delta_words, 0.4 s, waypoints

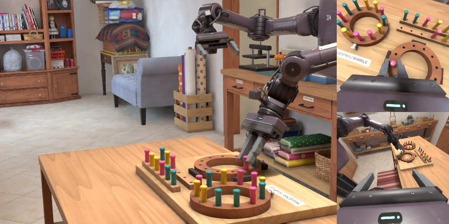R 179 154 1876, 24 40 -88, -97 5 -24, 110. L 192 384 1337, -51 79 -34, -55 0 83, 22. Camera 1303, -1 19 98, 100 3 0

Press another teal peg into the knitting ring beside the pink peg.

R right 0 tipaway 0 L up 11 away 1
